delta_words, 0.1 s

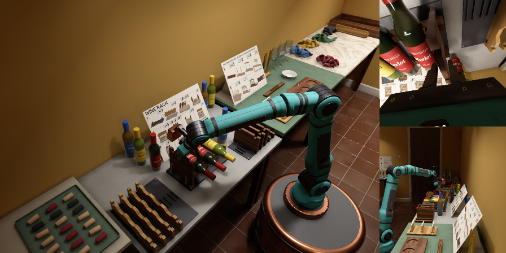R -25 922 894, -30 91 28, -69 0 -73, 26. Base. Camera 1085, 1 64 77, 100 -1 0

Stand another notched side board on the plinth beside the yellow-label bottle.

R right 23 up 49 away 14 tipaway 0 B500500500
